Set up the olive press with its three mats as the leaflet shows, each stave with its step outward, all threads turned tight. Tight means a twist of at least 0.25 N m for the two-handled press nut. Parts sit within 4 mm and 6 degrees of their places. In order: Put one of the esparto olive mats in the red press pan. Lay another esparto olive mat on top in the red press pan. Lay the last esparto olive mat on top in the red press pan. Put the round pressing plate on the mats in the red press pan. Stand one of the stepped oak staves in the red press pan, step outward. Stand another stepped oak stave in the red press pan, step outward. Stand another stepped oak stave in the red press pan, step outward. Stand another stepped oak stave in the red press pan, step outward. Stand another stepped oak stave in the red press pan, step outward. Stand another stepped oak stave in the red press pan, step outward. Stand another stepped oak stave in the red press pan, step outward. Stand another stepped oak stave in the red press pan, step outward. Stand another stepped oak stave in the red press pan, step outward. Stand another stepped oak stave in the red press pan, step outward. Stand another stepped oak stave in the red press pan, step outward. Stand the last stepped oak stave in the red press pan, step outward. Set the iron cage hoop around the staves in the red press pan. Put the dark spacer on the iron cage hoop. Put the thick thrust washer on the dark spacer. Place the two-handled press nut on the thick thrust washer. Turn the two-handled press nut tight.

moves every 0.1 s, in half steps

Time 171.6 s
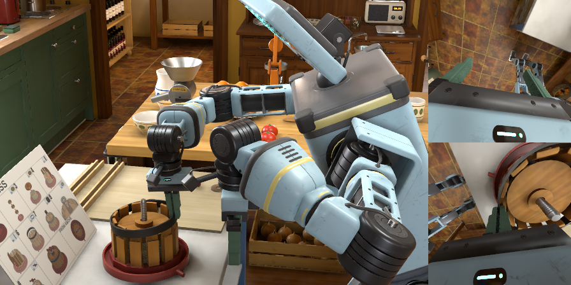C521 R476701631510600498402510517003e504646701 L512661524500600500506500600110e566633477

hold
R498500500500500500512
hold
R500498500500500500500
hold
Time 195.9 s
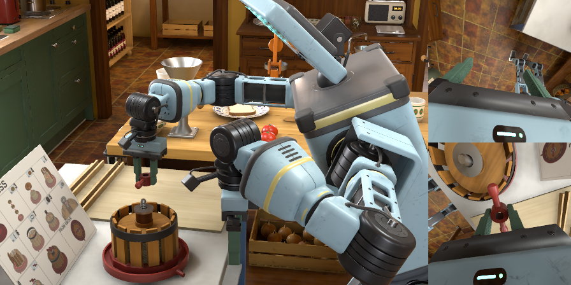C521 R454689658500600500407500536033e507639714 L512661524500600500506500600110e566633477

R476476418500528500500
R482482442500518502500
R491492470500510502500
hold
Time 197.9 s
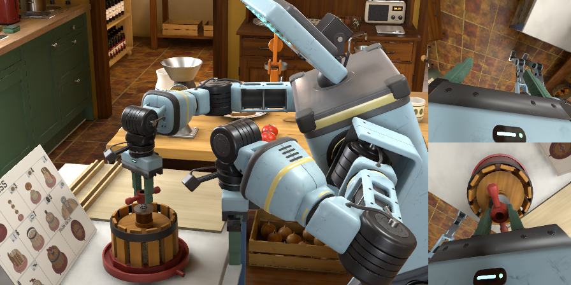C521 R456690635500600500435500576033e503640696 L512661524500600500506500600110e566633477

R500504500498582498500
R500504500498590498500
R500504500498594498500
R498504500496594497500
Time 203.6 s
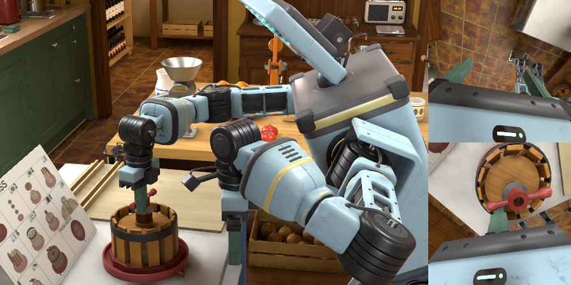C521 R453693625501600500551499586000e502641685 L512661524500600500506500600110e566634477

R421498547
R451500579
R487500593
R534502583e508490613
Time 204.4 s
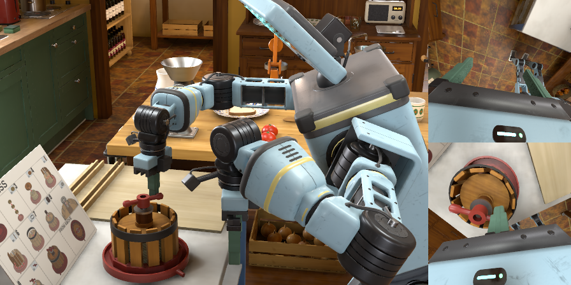C521 R463693643499600500551501586000e505639707 L512661524500600500506500600110e566634477

R538502413
R494502408
R454500419
R425500454
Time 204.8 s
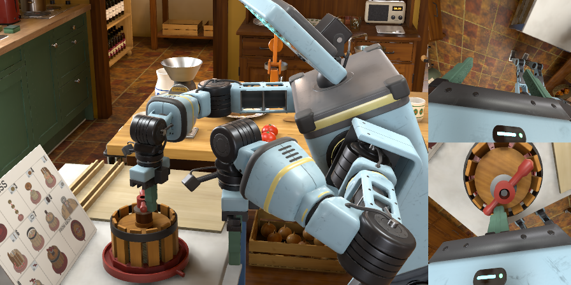C521 R460693625500600500551500586000e502639691 L512661524500600500506500600110e566634477

R411500486
R432500504
R473498503
hold
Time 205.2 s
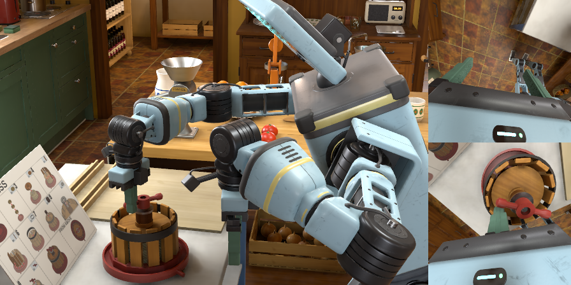C521 R449693625501600500550500586000e502638680 L512661524500600500506500600110e566634477

hold
R498500502
hold
R492500511
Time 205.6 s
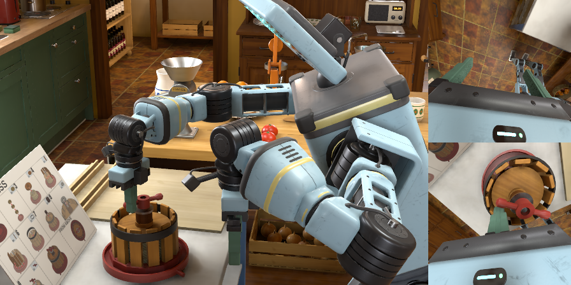C521 R449693625500600500550500586000e502638680 L512661524500600500506500600110e566634477

R475500538
R468502563
R484502578
R513502577
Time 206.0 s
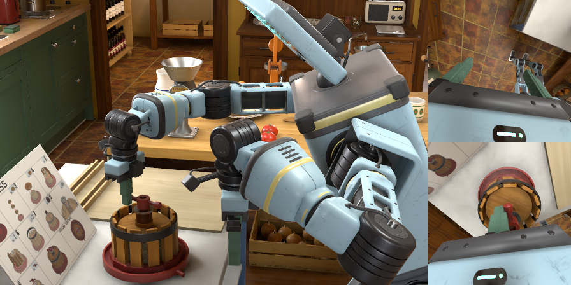C521 R445693639500600500551500586000e502638687 L511661524500600500506500600110e566634477

R543500567
R567500545
R578502518
R579502488
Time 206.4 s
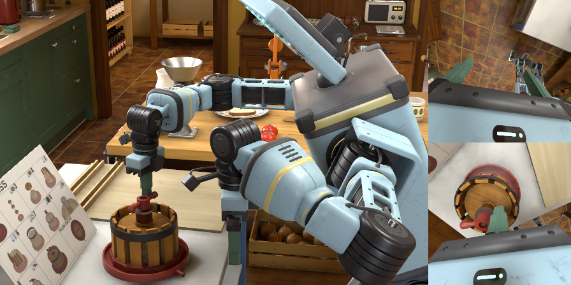C521 R459694646499600500551501586000e505639706 L512661524500600500506500600110e566634477

R567502457
R546500435
R520502420
R488500421
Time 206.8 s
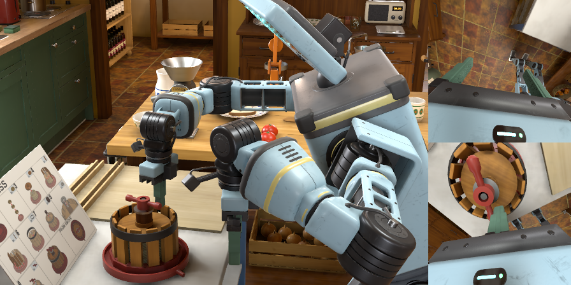C521 R466694632500600500551500586000e504640701 L512661524500600500506500600110e566634477

R457500433
R448500452
R460500475
R473498493
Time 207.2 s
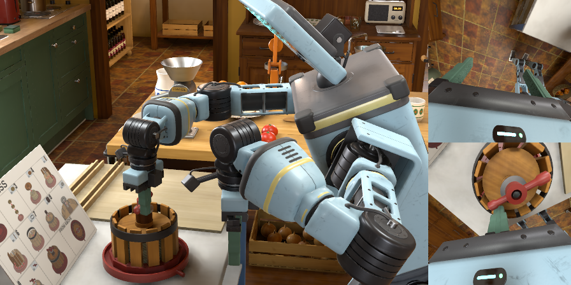C521 R457694624501600500551499586000e502639686 L512661524500600500506500600110e566634477

R480498500
R482498501
R482500501
R481500503
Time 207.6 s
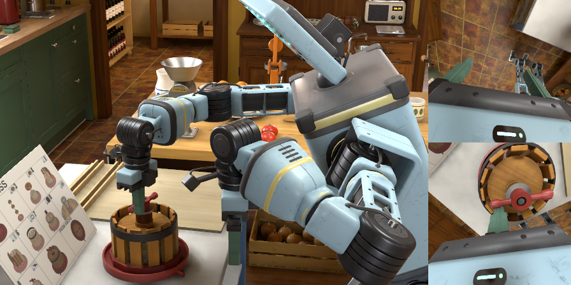C521 R453694624500600500551500586000e502639683 L512661524500600500506500600110e566634477

R483500505
R485500505
hold
hold
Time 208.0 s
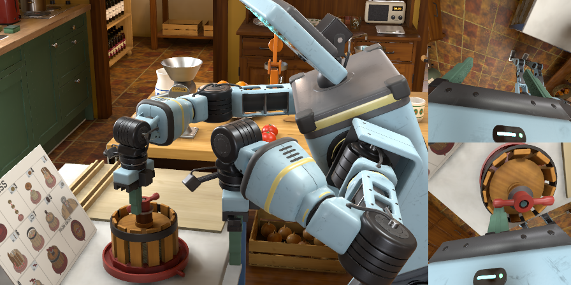C521 R452694624501600500550500586000e502639682 L512661524500600500506500600110e566634477

R502490500
R513474498
R514446501
R510424512500500500540
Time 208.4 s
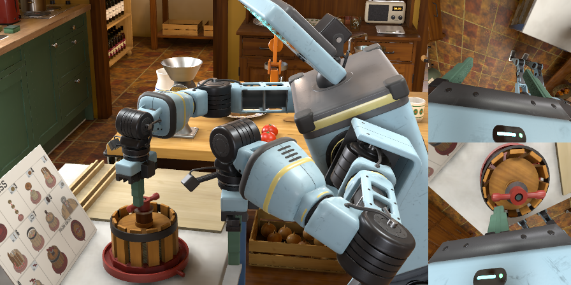C521 R454686624500600500551500586000e502636683 L511661524500600500506500600110e566634477

R512418537500500500540
R519430566500500500540
R525456590500500498539
R531476601
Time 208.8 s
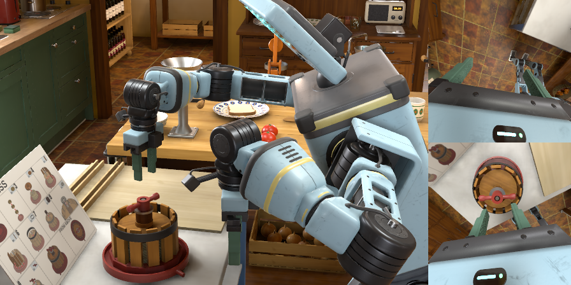C521 R458673639500600500551500586056e503629697 L512661524500600500506500600110e566634477

R534488606
R536490606
R535492608e540496603
R535492608
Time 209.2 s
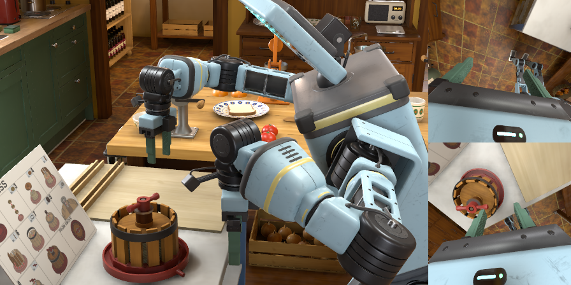C521 R466670662499600500551500586059e510629720 L512661524500600500506500600110e566634477

R536492606
R535492608
R534490606
R533490599
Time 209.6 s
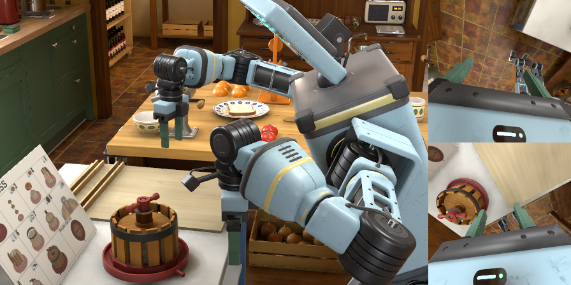C521 R473668684500600500551500586059e522629738 L512661524500600500506500600110e566634477

R526492582
R520494560
R510498532
hold
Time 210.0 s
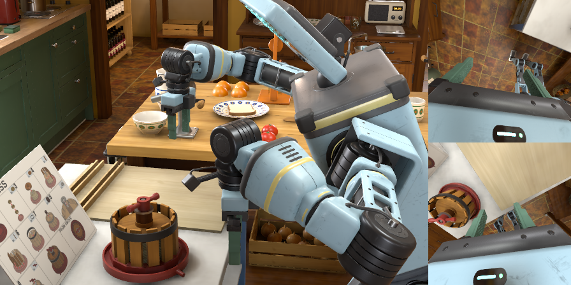C521 R477668695500600500550500586059e530630747 L512661524500600500506500600110e566634477

hold
hold
hold
hold
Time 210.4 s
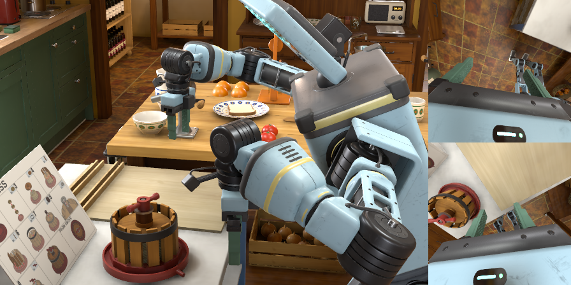C521 R477668695500600500550500586059e530630747 L512661524500600500506500600110e566634477

hold
hold
hold
hold
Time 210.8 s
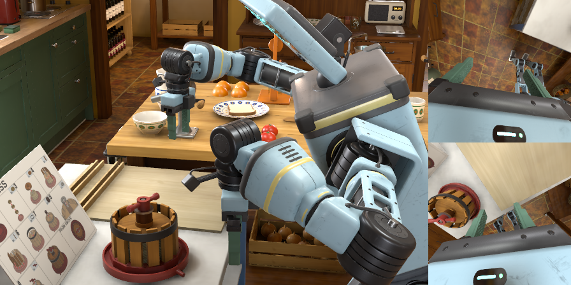C521 R477668695500600500551500586059e530630747 L512661524500600500506500600110e566634477

done
